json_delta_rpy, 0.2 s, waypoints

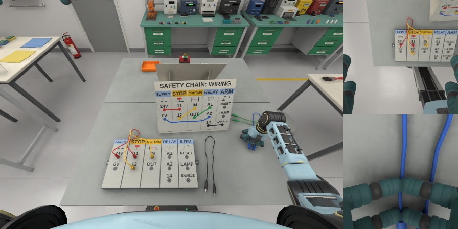R 451 -446 843, 0 -1 -100, -46 -89 1, 0, tips 19 -6 110, 19 6 110, -19 8 108, -19 -8 108. L 469 271 1468, 0 0 -100, 0 -100 0, 112, tips 19 66 131, 19 -66 131, -19 -66 131, -19 66 131. Base. Head 0 53. Camera 128 -1 1523, 60 0 -80, 0 -100 0

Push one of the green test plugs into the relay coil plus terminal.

{"right": {"position": {"x": -36.1, "y": 16.6, "z": -1.7}, "rotation": {"roll": 0.3, "pitch": 0.3, "yaw": 0.0}, "thumb": {"thumb_x": 0.0, "thumb_y": 4.3, "thumb_z": -3.1}, "index": {"index_x": 0.0, "index_y": -6.3, "index_z": -3.3}, "middle": {"middle_x": 0.0, "middle_y": -3.2, "middle_z": -2.2}, "ring": {"ring_x": 0.0, "ring_y": 2.9, "ring_z": -1.7}}, "left": {"position": {"x": 0.4, "y": -0.1, "z": -0.2}}, "base": {"forward": -0.1, "left": 0.2, "turn_left": 0.0}}
